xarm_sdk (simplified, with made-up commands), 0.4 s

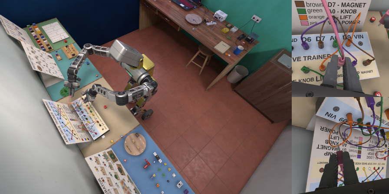R 597 -191 171, 57 47 -68, -68 73 -6, 11. L 537 -88 137, 64 -22 -74, -33 -94 -1, 11. Base. Camera 529 603 1245, -35 -31 -88, -76 65 8
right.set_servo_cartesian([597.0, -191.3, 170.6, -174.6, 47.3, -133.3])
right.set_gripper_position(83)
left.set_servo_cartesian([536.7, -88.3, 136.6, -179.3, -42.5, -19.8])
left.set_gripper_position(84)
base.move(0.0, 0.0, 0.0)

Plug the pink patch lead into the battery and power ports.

right.set_servo_cartesian([598.5, -187.7, 91.9, -179.9, 47.9, -139.2])
right.set_gripper_position(0)
left.set_servo_cartesian([540.7, -95.0, 90.0, -180.1, -43.9, -16.2])
left.set_gripper_position(0)
base.move(0.0, -0.1, 0.0)
